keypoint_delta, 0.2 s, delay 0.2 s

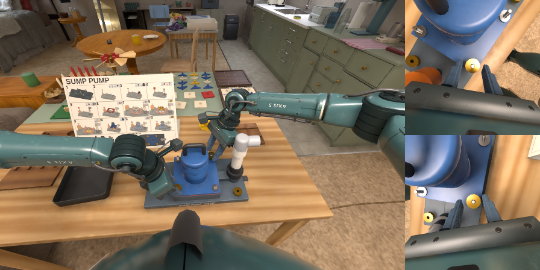R 35 453 376, -32 94 -15, -44 0 90, 40. L -83 454 245, 31 94 15, 44 -1 -90, 40. Base. Camera 545, 0 70 72, 100 0 0

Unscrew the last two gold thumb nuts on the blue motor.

R500509501500500501500500501 L501509500500500501500500501 B500500500
